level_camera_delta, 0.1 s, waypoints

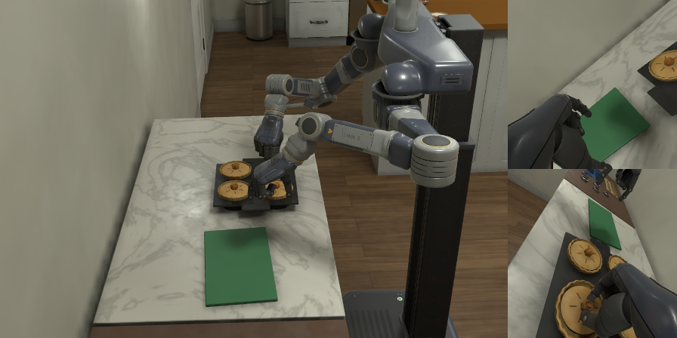R 29 953 1716, 0 100 0, -33 0 -94, 6, tips 16 30 124, 16 60 126, 6 44 67, -10 42 59, -22 41 54. L 12 869 1372, 0 100 0, 100 0 0, 55, tips 15 1 125, 15 -94 125, 6 -43 74, -10 -40 66, -21 -39 59. Base. Camera 1021, -2 49 87, 100 3 0

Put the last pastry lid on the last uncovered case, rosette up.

R500500500500501500501t500499500i500501500m500500501r500500500l501500501 L500499500499498500501t500500499i500500500m500500499r500500500l501500499 B500500500
